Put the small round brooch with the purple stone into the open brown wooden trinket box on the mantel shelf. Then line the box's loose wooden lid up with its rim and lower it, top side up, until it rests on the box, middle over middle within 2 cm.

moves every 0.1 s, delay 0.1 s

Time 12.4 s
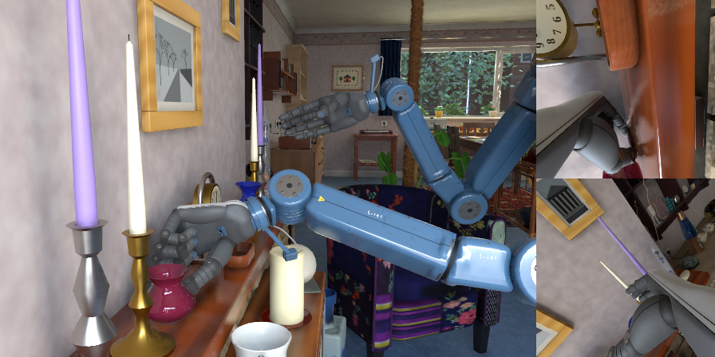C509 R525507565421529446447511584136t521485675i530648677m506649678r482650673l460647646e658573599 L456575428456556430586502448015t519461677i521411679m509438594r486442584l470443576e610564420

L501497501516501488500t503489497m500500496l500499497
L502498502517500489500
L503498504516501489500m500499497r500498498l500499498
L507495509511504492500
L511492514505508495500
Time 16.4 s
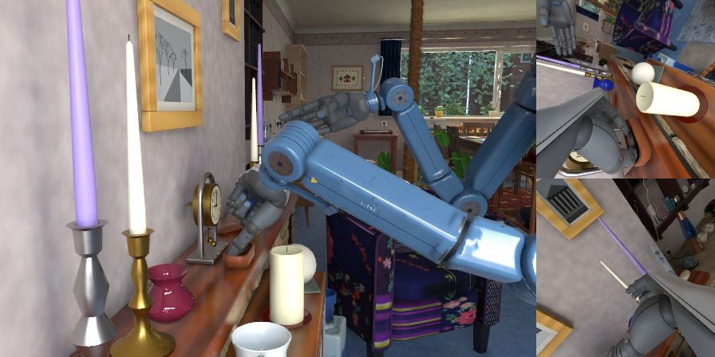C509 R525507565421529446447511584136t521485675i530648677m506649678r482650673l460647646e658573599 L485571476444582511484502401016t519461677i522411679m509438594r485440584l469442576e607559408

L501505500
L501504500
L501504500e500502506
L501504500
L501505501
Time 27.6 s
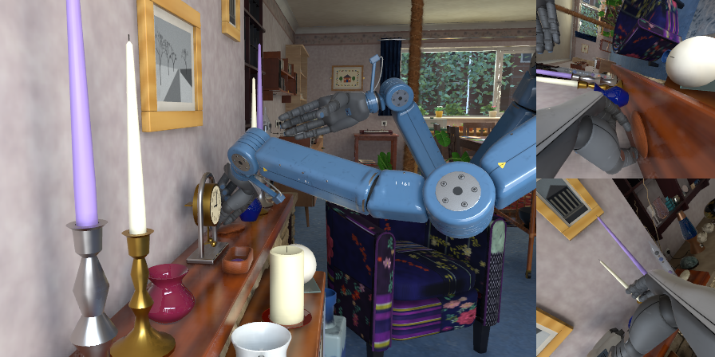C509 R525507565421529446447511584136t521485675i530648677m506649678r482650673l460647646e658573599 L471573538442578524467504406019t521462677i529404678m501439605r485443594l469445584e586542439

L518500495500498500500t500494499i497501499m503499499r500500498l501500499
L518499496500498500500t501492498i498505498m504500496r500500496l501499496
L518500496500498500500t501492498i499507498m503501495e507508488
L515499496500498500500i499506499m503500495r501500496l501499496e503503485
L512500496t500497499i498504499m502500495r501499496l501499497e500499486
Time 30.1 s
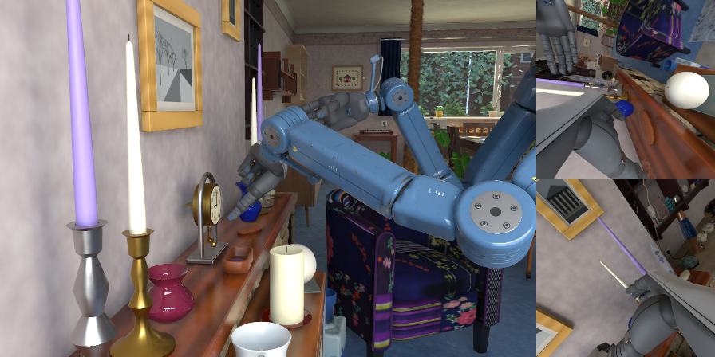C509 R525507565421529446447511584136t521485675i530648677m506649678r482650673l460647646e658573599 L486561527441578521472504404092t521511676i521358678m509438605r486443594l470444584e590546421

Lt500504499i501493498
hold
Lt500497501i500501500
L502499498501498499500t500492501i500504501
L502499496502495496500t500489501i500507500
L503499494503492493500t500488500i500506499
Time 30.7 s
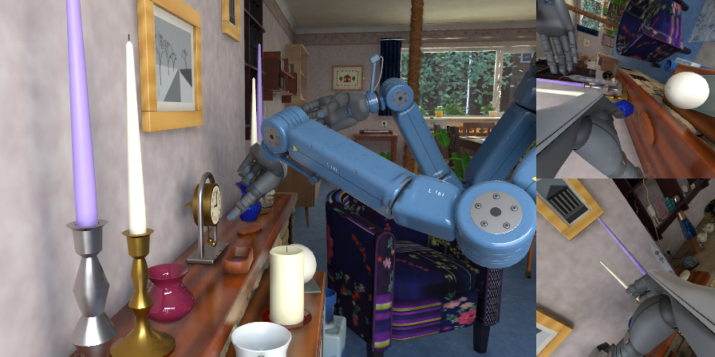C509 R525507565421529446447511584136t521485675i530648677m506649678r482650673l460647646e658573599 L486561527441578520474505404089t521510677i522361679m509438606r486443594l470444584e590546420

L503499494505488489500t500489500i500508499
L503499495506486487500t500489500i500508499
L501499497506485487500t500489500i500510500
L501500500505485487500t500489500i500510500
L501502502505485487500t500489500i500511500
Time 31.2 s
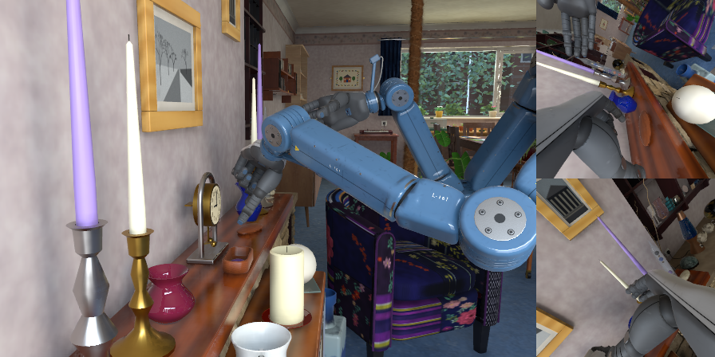C509 R525507565421529446447511584136t521485675i530648677m506649678r482650673l460647646e658573599 L487561524454588516498517401065t521492677i522374678m509438606r486443594l470444584e592548423

L500503503505485487500t500489500i500511500
L499505504505485487500t500490496i500511495
L498505505506485487500t500491490i500511488
L498505505506485487500t501491484i500506491e497497507
L499505506505485487500t501494486i500504491e495494503
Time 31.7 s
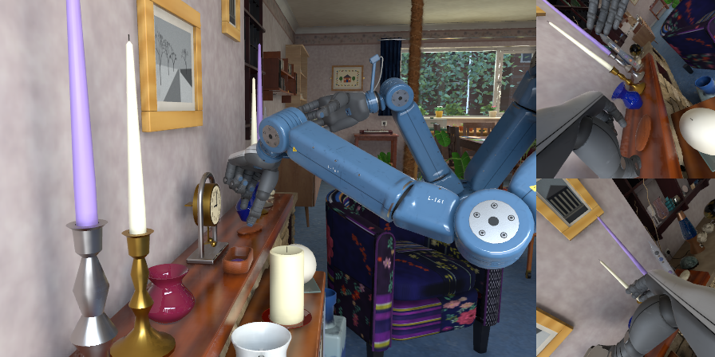C509 R525507565421529446447511584136t521485675i530648677m506649678r482650673l460647646e658573599 L487564526474595515529523407038t522475670i522393670m509438606r486443594l470444584e592550428

L499504506505485488500t500497492i500503492e496496506
L500505506506485487500t501494494i502507491e497497506
L500505505506485487500t500499497i501502495e495495501
L500503504505485487500t500501500i500499500e496496503
L502501504506486488500t500503501i499498501e498498505
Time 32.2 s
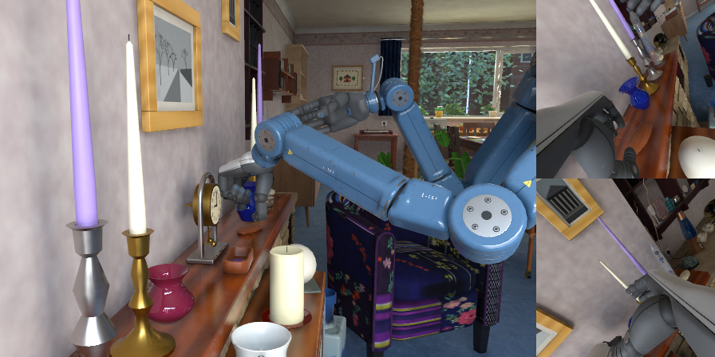C509 R525507565421529446447511584136t521485675i530648677m506649678r482650673l460647646e658573599 L488567530493598520558520421028t523468657i523399659m509438606r486443594l470444584e590547429

L503500504506486488500t500501501e496495500
L502501503505485487500e496495500
L502501502505485487500
L502502503506485487500e497496501
L502503503505486488500e495494497
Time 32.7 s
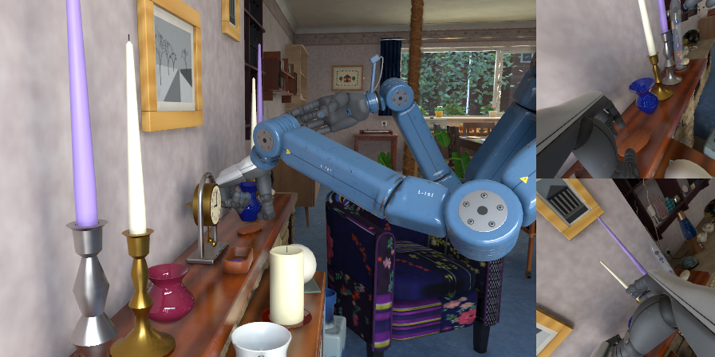C509 R525507565421529446447511584136t521485675i530648677m506649678r482650673l460647646e658573599 L489568532509595530580511441031t523470658i523397660m509438606r486443594l470444584e589547429

L500503501504489490500
L499506501503492492500
L496508501503494495500
L497508501502496497500
hold
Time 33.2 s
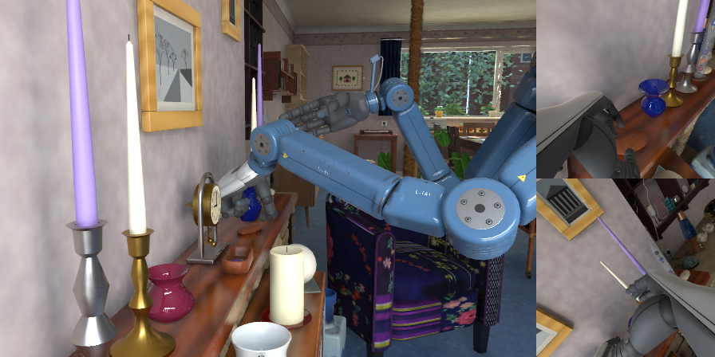C509 R525507565421529446447511584136t521485675i530648677m506649678r482650673l460647646e658573599 L489572534518591538589501455031t523470658i523397660m509438606r486443594l470444584e589546431

L500499499
hold
hold
L500501500
L500503500499500500500
L500505500
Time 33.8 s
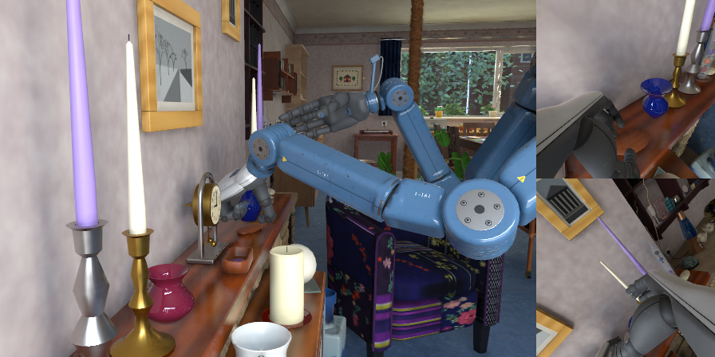C509 R525507565421529446447511584136t521485675i530648677m506649678r482650673l460647646e658573599 L488573534518591538590500456031t523470658i523397660m509438606r486443594l470444584e589546431

L500504500
L500505500
L500505500
L501506500
L501505500
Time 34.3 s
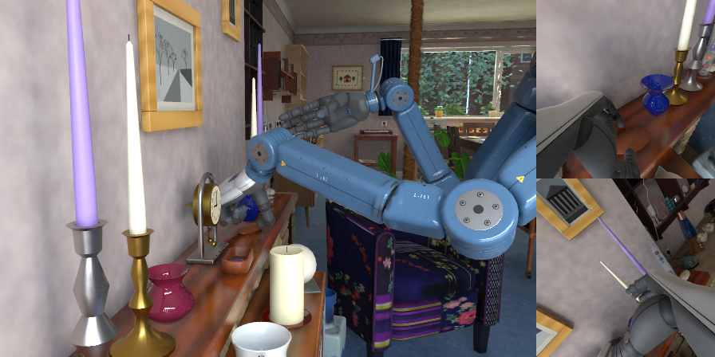C509 R525507565421529446447511584136t521485675i530648677m506649678r482650673l460647646e658573599 L488576534518591538590500456031t523470658i523397660m509438606r486443594l470444584e589547432

L501505500
L501505500
L501505499
L501504499
L501504499
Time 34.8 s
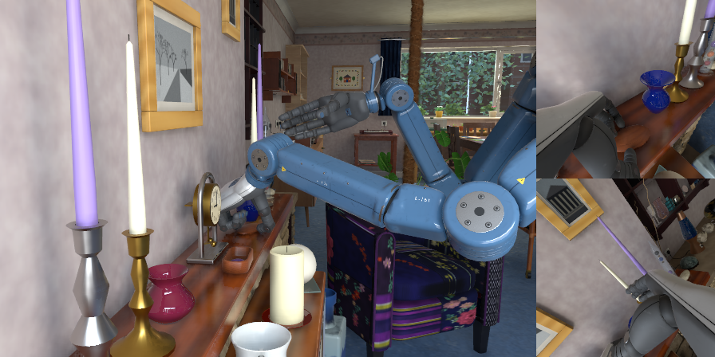C509 R525507565421529446447511584136t521485675i530648677m506649678r482650673l460647646e658573599 L487578534518591538590500456031t523470658i523397660m509438606r486443594l470444584e590547432

L501499500t499500500
hold
hold
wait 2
L501499499t500500501
hold
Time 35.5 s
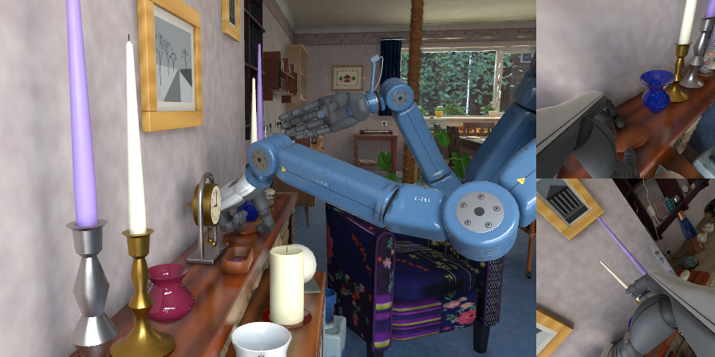C509 R525507565421529446447511584136t521485675i530648677m506649678r482650673l460647646e658573599 L487578534518591538590500456031t523470658i523397660m509438606r486443594l470444584e590547432

L501500499
L501501500t501498497i501502497
Lt501495497i501505497
L501501500t501495497
Li500504499
Lt499500501i500501500m500500499
Lt499499501i500502499m500500497r500500497l500500498
Lt500498500i501503499m500500495r500500496l500499497
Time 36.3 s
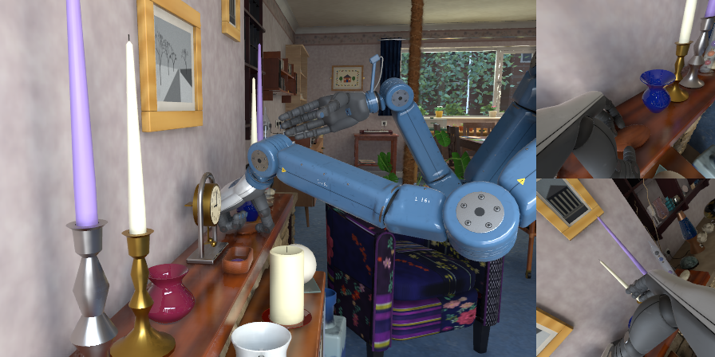C509 R525507565421529446447511584136t521485675i530648677m506649678r482650673l460647646e658573599 L487579534518591538590500456026t523467656i523401657m509438605r486443594l470444584e590548432

Lt501497497i501503498r500500496l501500496
Lm500500496r500499496l501499497
Lt500495498i500504499m500500497
Lt500494499i500505499m500500497r499499497l500499498
L502498499i500506499m500500497l500500498
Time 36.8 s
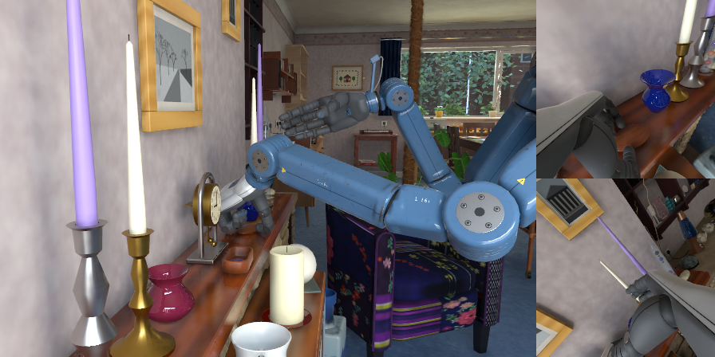C509 R525507565421529446447511584136t521485675i530648677m506649678r482650673l460647646e658573599 L487579534518591538590500456026t524467654i524401656m509438599r486442588l470443579e590548432

L505494499500499500500t501493498m500500497r499499497l500500498
L512489495500498500500i501507498m500499497r500499497l500499498
L525482486500495500500t500492498i501508498m500499497r500499497l500499498
L535479474500493500500
L537482463500493499500t500490497i501509497m500500497r500499497l501499498
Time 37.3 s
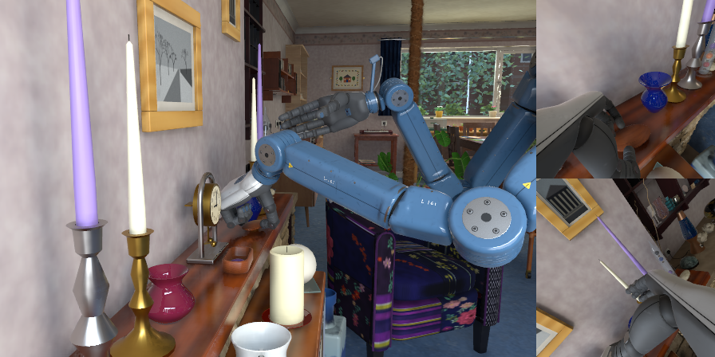C509 R525507565421529446446511584136t521485675i530648677m506649678r482650673l460647646e658573599 L494574531516591538592501461026t524466655i523401657m509437594r486441584l469442576e595553424

L532486455500493499500
L524490450500493498500t501489497i502510496m500499497r500499497l500499497
L517492448500494498500
L510493446500495498500m500499498r500498498
L505494444500495498500
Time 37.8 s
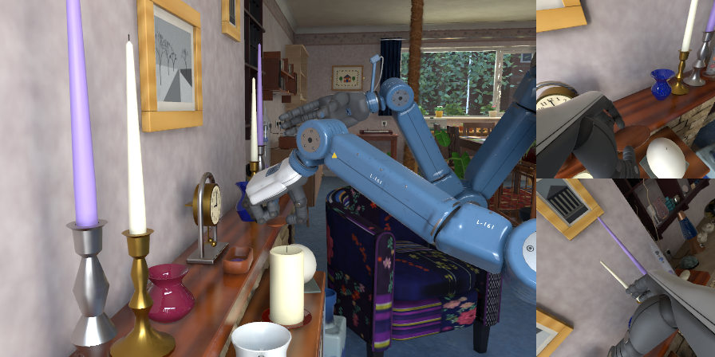C509 R525507565421529446446511584136t521485675i530648677m506649678r482650673l460647646e658573599 L507568507510591541596501474026t523466655i524401657m509436590r486440580l469441573e607558404

L499494443500495499500
L494495444500495499500
L488495446500495499500
L481496448499495499500
L474498452499495499500
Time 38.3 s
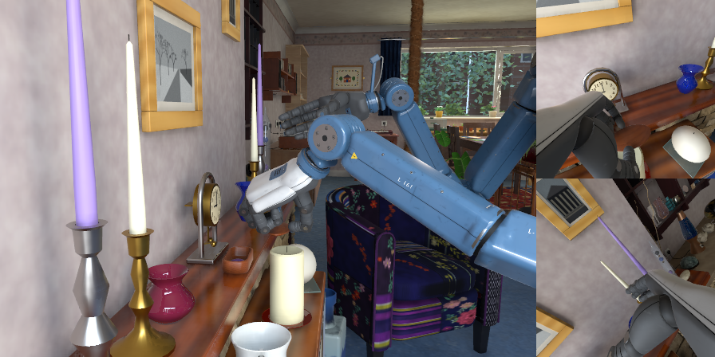C509 R525507565421529446447511584136t521485675i530648677m506649678r482650673l460647646e658573599 L503565480507590542599500483026t523466655i524401657m509436589r486439580l469441573e612555388

L469501460500495500500
L467503472500496500500
L470505485499496500500
L476506496
L484506503499498501500
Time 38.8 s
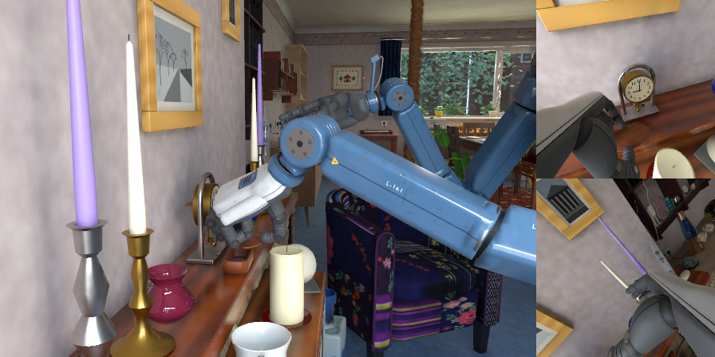C509 R525507565421529446447511584136t521485675i530648677m506649678r482650673l460647646e657573599 L487567464506590542599499490026t523466655i524401657m509436589r486439580l469441573e607551388

L492503504
hold
hold
L502499501
hold
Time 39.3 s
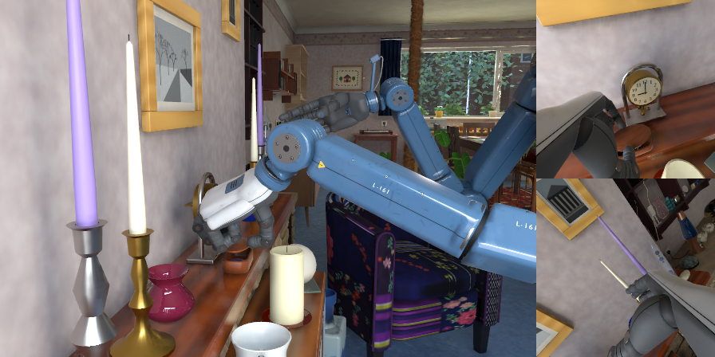C509 R525507565421529446447511584136t521485675i530648677m506649678r482650673l460647646e658573599 L484568465504591542600499491026t523466655i524401657m509436589r486439580l469441573e606551389

hold
L501499502
hold
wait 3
L502501500
L503502499500500501500
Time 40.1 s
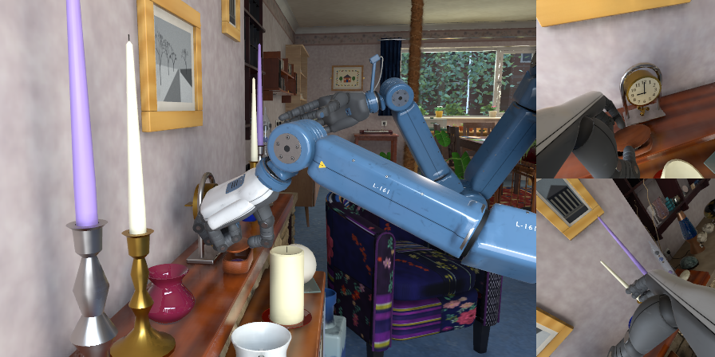C509 R525507565421529446447511584136t521485675i530648677m506649678r482650673l460647646e658573599 L484568465504591542600500491026t523466655i524401657m509436589r486439580l469441573e606551389

L503504499
L503503499
L502504500500501500500
L502504500
L502504500
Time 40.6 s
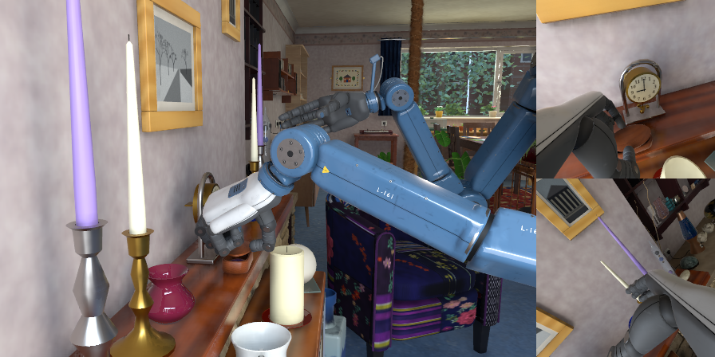C509 R525507565421529446447511584136t521485675i530648677m506649678r482650673l460647646e658573599 L485571465504591542600500490026t523466655i524401657m509436589r486439580l469441573e608552389

L502503500
L501503500
L501505500
L501499501
L501496501
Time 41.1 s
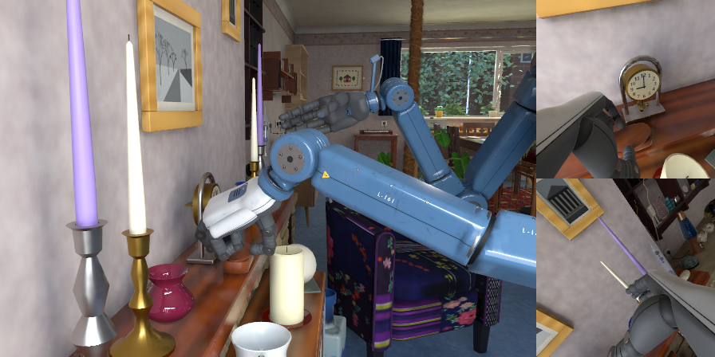C509 R525507565421529446447511584136t521485675i530648677m506649678r482650673l460647646e658573599 L485572465504591542600500490026t524466655i524402656m509436589r486439580l469441573e608552389

hold
hold
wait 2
Lt501493498i501507498
Lt500498499i500502499
Lt500501500i500499500
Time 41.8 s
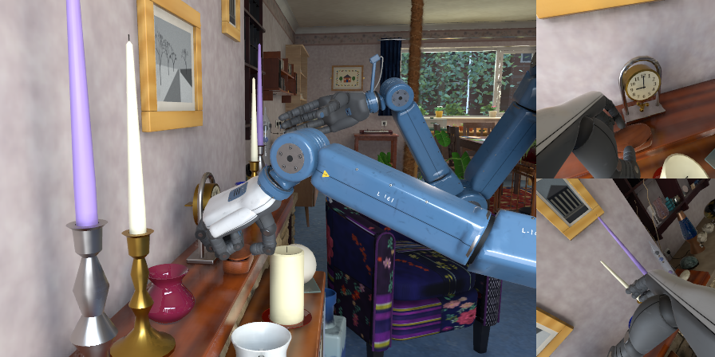C509 R525507565421529446447511584136t521485675i530648677m506649678r482650673l460647646e658573599 L485572465504591542600500490026t524466655i524402657m509436589r486439580l469441573e608552389

hold
Lt500502500i500498500
Lt499503501i499497501m500501504r500501502l500501502
Lt499504503i499496503m500502509r500500505l500500504
Lt499502503i499497503m500503511r500502505l500501506
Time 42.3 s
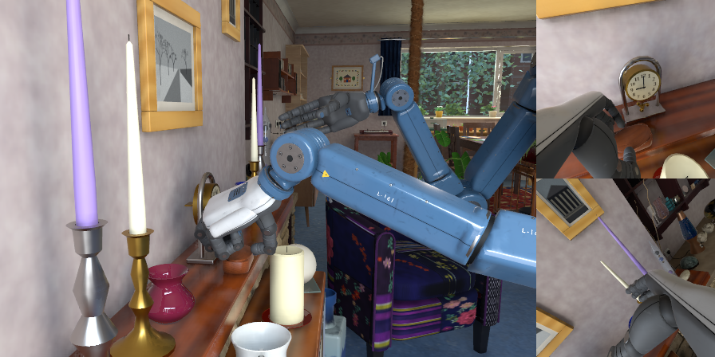C509 R525507565421529446447511584136t521485675i530648677m506649678r482650673l460647646e658573599 L485572465504591542600500490030t523470656i523398658m509437593r486439582l468441574e608552389

L501498500m500501510r500505506l502504506
L502495500m500500507r500504506l501503507
L504490500r500502505l501502504
L509484499r500500503
L514479498m500500501r500500503l501500502
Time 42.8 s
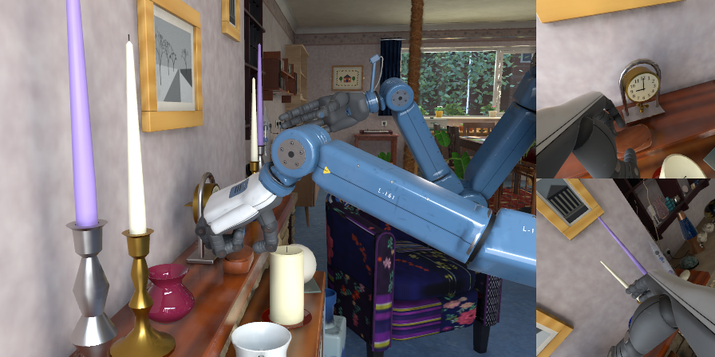C509 R525507565421529446447511584136t521485675i530648677m506649678r482650673l460647646e658573599 L486568465504591542600500490031t523470658i523397660m509438604r486443590l469445582e608552388

L522476496r500500503l501500502
L529474495
L538473494r500499502
L543474494
L544477494
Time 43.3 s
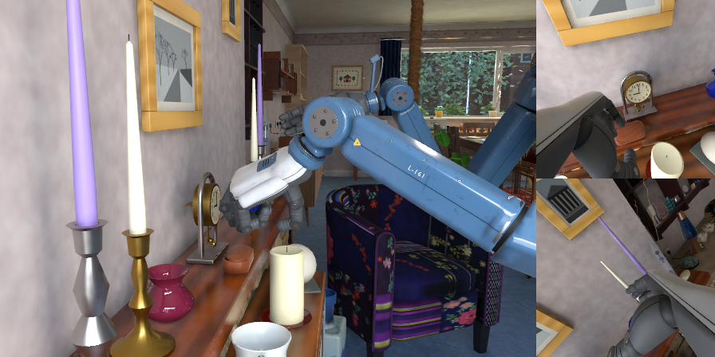C509 R525507565421529446446511584136t521485675i530648677m506649678r482650673l460647646e658573599 L502556462502591542600502491031t523470658i523397660m509438605r486443594l470445584e615551379

L541481494
L535485495
L527489497
L515495499
L506498500
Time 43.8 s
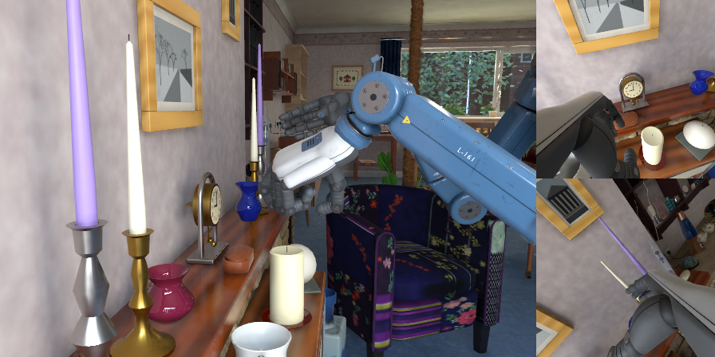C509 R525507565421529446447511584136t521485675i530648677m506649678r482650673l460647646e658573599 L517549459503591542600501491031t523470658i523397660m509438605r486443594l470445584e622551371

hold
hold
hold
hold
hold
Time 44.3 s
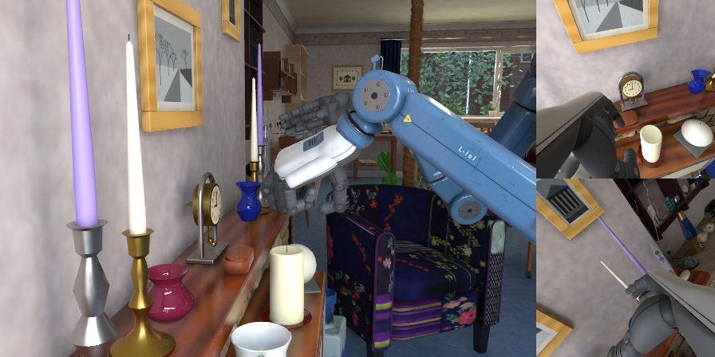C509 R525507565421529446447511584136t521485675i530648677m506649678r482650673l460647646e657573599 L517549459504591542600500490031t523470658i523397660m509438605r486443594l470445584e622551371

hold
hold
hold
hold
hold
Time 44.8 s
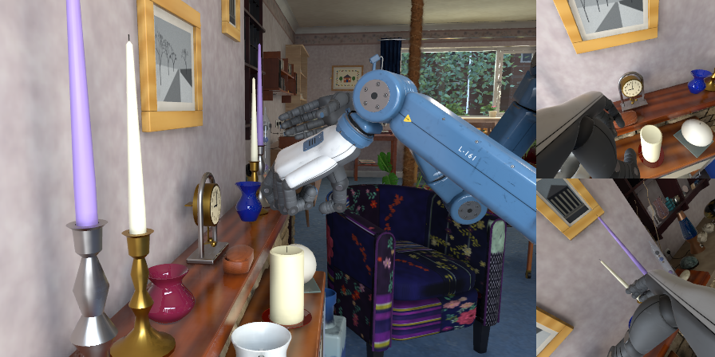C509 R525507565421529446447511584136t521485675i530648677m506649678r482650673l460647646e657573599 L517549459504591542600500490031t523470658i523397660m509438605r486443594l470445584e622551371

hold
hold
hold
hold
L501499500
done
